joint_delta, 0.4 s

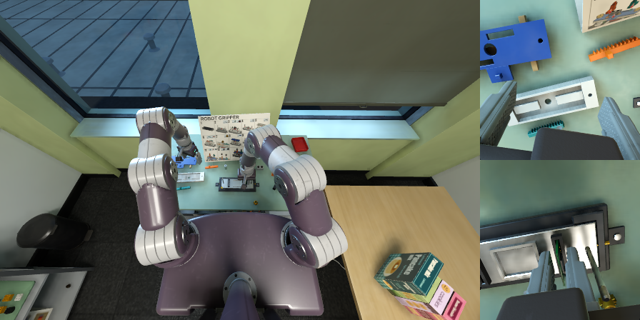R joints -24 53 40 75 1 13 24, 405 -33 47, 0 0 -100, -1 -100 0, 17. L joints 11 60 12 78 0 30 -35, 517 281 123, 0 0 -100, -39 -92 1, 94. Torso joints 829. Base. Head 0 58. Camera 13 2 911, 53 0 -85, 0 -100 0

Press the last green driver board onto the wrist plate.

R502414499560498527499500 L500500500501500499500501 B500500500
